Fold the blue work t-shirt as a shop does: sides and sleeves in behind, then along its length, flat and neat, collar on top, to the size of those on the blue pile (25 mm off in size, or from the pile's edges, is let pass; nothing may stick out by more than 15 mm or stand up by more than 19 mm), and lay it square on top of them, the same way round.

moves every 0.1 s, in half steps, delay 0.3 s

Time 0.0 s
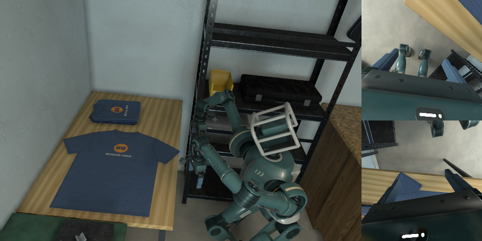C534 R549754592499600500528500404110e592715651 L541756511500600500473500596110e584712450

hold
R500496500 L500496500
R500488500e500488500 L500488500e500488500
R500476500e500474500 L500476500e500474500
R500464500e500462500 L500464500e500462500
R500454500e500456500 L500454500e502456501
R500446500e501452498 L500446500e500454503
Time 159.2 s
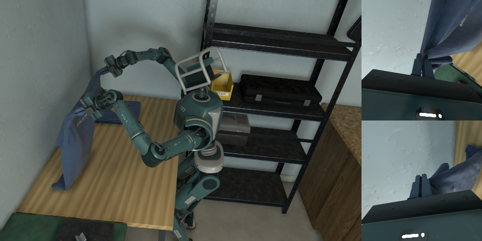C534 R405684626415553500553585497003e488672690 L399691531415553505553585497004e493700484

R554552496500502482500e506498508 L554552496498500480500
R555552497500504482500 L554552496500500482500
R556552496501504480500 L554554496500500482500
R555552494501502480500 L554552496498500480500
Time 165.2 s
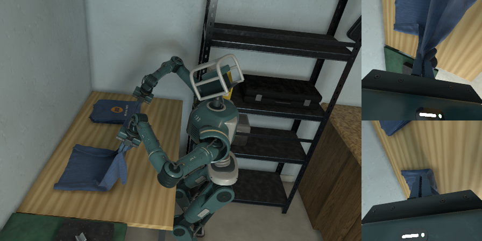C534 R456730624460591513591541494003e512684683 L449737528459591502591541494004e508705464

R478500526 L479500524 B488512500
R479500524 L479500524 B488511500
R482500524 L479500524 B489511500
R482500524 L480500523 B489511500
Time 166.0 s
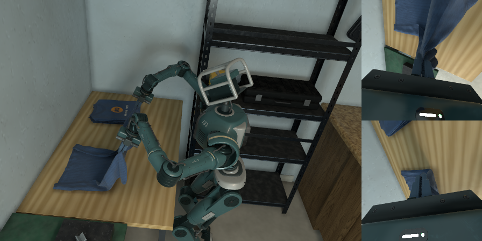C534 R456730624460591513591541494003e523687677 L449737528460591502591541494004e508704463

R486498517 L486500517 B492508500
R487500515 L487500515 B493508500
R488500514 L488498514 B494507500
R490500512 L488500514 B494506500
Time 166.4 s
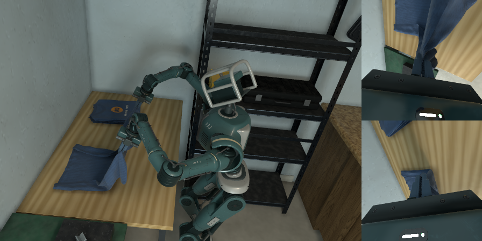C534 R456730624460591513591541494003e527688674 L450737528459591502591541494004e509704463

R492500512 L490500512 B495505500
R494500510 L494500510 B495504500
R493500508 L495500506 B496503500
R495500506e501494498 L496500505 B497503500
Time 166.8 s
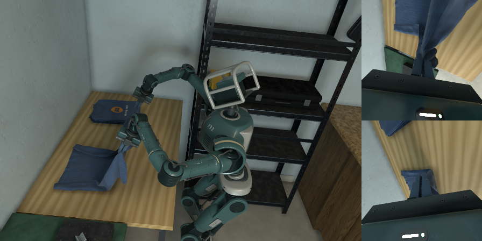C534 R456730624460591513591541493003e529689671 L449737528459591502591541494004e509703464

L496498505
R497500500 L497500503
hold
hold
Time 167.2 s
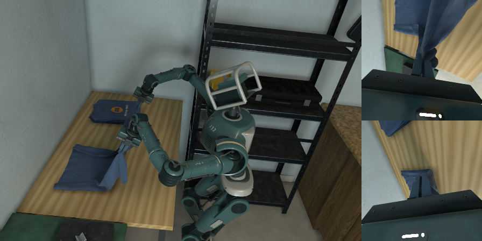C534 R456730624460591513591541494003e531688670 L450737528459591502591541494004e509703464

hold
hold
hold
hold
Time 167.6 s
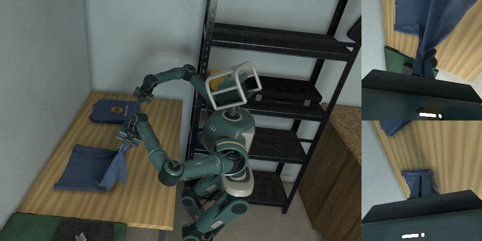C534 R456730624460591513591541494003e530688670 L449737528459591502591541494004e509703464

hold
hold
hold
R505504497500500497500 L505506497501500498500
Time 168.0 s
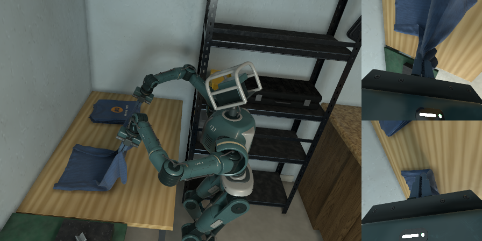C534 R456730624460591513591541494003e530688670 L449737528459591502591541494004e509703464

R512510492501500496500 L512512492501500496500
R520518486502500494500 L519520487501500493500
R526524482504500493500 L523524483501500493500
R533530480503500490500 L530532478502500491500
R538534477505502488500 L536536476501502490500
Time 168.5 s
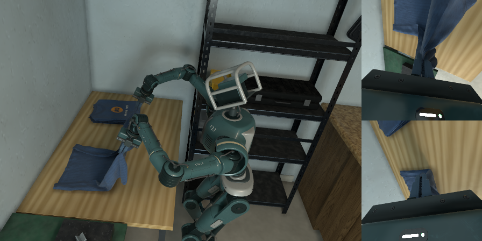C534 R458732622462591514592539494003e530689670 L452739527462592503592539494004e510705462

R542538476505502488500 L541540474500502487500
R545540475503502487500 L542542476500502487500
R546542477503502487500 L541542477502500489500
R547544479503502487500e491502492 L543542481502500489500
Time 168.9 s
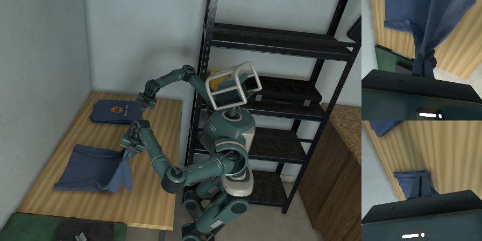C534 R466739618469593518594533494003e528690668 L459746522468595504594532494004e514708456

R547544485505502488500 L544542485503500487500
R549542489505500488500 L544544488502500486500
R551544493505500488500 L545544491500500487500
R548544496503500487500 L544544495502502489500
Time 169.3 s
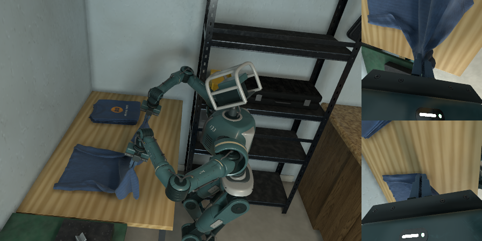C534 R474748614476595520596525494003e526691667 L467754518474597506596526494004e518712450

R548544496503502487500 L545542497502502489500
R548544496503502487500 L545540497502500489500
R548546496505500488500 L544540495502500489500
R548544496503500490500 L542540497502500489500e516510485
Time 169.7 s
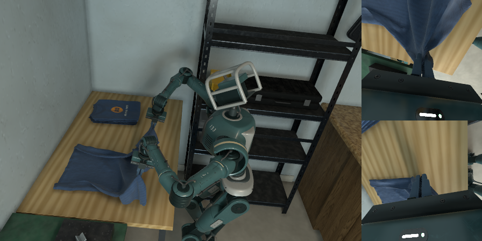C534 R486758613485596524598517494003e525694667 L477764517484598508598516494004e522716447

R545542497503500490500e494510498 L541538498502500489500e513506488
R542540497501500490500 L538536498502500491500
R539536497502500491500 L534532497502500491500
R534530497502500491500 L530526496501500493500
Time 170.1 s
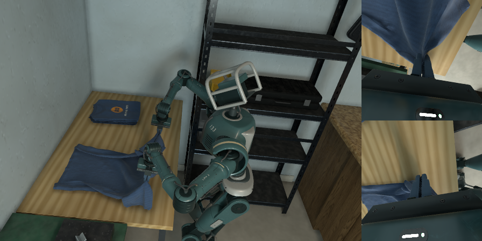C534 R495766612492596526599510494003e524697667 L486772516491599509599510494004e525719444

R525522498 L523518498501500496500
R517516499 L514514499501500496500
R508508499500500497500 L508508499
hold
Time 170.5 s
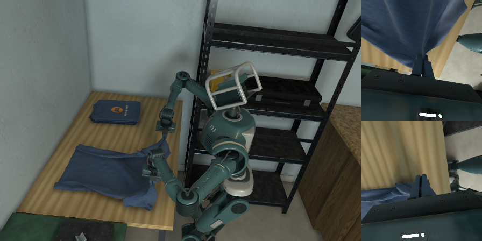C534 R502774611498596528600504494003e522700666 L492778516496599510600505494004e527721442

hold
hold
hold
hold
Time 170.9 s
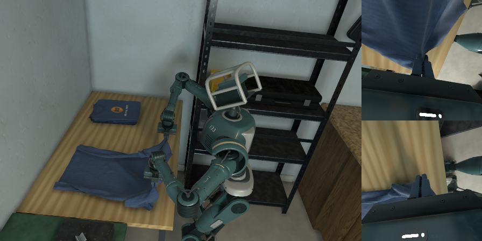C534 R504775611499596528600503494003e522701666 L494779516497599511600503494004e528721442

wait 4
R504504501 L503504500
R507510501 L508508499
R511516502 L514514502500500497500
R516520503500500497500 L519518503
R520524504500500494500 L520524504500500494500
R526528504 L524528502
